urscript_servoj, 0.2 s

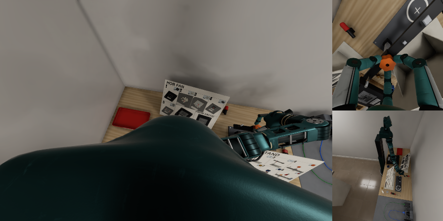R joints 69 50 55 39 -96 107, 347 -492 1062, -1 1 -100, -98 -20 1, 33, tips 0 -25 151, 21 12 151, -22 13 151. Torso joints 819. Base. Camera 89 9 1691, 40 7 -91, 16 -99 0
servoj([1.1961, 0.8678, 0.9650, 0.6842, -1.6687, 1.8755])
rq_move(198)
set_thumb([0.000, -0.025, 0.151])
set_index([0.021, 0.012, 0.151])
set_middle([-0.022, 0.013, 0.151])
set_torso([0.819])
set_base([0.000, 0.000, 0.0000])

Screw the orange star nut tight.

servoj([1.1699, 0.7448, 1.2150, 0.5238, -1.4921, 2.3296])
rq_move(224)
set_thumb([0.000, -0.010, 0.145])
set_index([0.003, 0.002, 0.142])
set_middle([-0.002, 0.001, 0.141])
set_base([0.000, 0.000, 0.0003])
